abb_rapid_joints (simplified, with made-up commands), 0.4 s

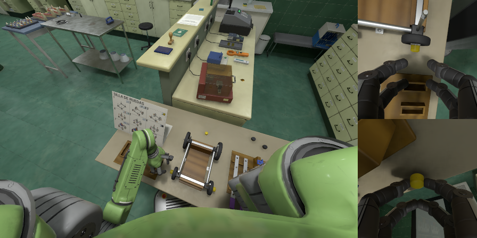R joints 75 10 43 32 123 92 141, 96 -737 23, -43 -26 -86, 51 -86 0, 16, tips 18 -16 146, 18 16 146, -18 5 142, -18 -5 142. L joints -24 -60 79 88 135 148 125, 257 52 123, -19 -18 -96, -91 41 11, 29, tips 18 22 146, 18 -23 147, -18 -22 146, -18 23 147. Torso joints 781. Base. Head -8 56. Camera 101 -12 788, 55 -8 -83, -14 -99 0
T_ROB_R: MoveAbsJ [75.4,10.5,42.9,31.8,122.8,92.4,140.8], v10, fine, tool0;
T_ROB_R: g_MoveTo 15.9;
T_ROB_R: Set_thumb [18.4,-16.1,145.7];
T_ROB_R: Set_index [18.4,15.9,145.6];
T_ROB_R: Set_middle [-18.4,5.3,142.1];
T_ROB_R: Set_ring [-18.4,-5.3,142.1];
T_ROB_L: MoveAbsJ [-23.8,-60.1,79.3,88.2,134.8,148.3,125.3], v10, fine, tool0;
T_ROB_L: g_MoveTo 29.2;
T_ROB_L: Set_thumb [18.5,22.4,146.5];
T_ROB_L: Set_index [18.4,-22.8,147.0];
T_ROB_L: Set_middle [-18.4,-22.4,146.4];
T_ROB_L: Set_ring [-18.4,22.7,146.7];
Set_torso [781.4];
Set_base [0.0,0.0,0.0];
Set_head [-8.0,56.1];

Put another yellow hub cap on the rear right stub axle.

T_ROB_R: MoveAbsJ [72.5,14.6,49.7,27.5,121.9,109.0,128.7], v200, fine, tool0;
T_ROB_R: g_MoveTo 0.9;
T_ROB_R: Set_thumb [18.4,4.0,136.8];
T_ROB_R: Set_index [18.4,-11.4,132.4];
T_ROB_R: Set_middle [-18.4,-11.4,133.0];
T_ROB_R: Set_ring [-18.4,11.4,133.0];
T_ROB_L: MoveAbsJ [-23.8,-60.1,79.3,88.1,134.8,148.4,125.3], v10, fine, tool0;
T_ROB_L: Set_thumb [18.5,22.3,146.5];
T_ROB_L: Set_index [18.4,-22.7,147.1];
T_ROB_L: Set_middle [-18.4,-22.2,146.4];
T_ROB_L: Set_ring [-18.4,22.9,147.3];
Set_head [-7.9,56.1];
